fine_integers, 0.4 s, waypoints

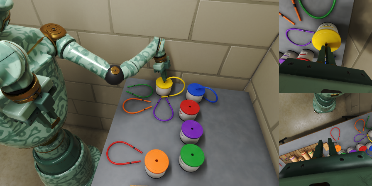R 344 -116 398, 0 9 -100, -10 99 9, 18. L 531 487 110, 32 -6 -95, 16 99 -1, 6. Camera 677 -288 805, -25 64 -73, 93 37 0
34399,-11550,39793,-1637,31326,1489,1821,53083,48740,11027,2279,28054,-521,597

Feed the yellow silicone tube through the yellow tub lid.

34403,-11550,39791,-1637,31328,1487,1820,53050,48789,10529,2348,28963,-338,0
